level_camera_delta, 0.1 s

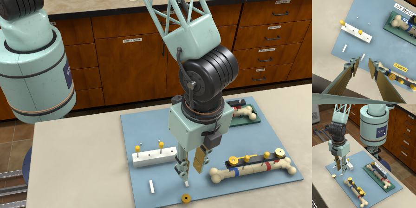R 101 693 443, 0 100 2, 86 0 50, 39. Base. Camera 775, 1 71 70, 100 -1 0

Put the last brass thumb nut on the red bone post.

R491513461498484499500 B500500500
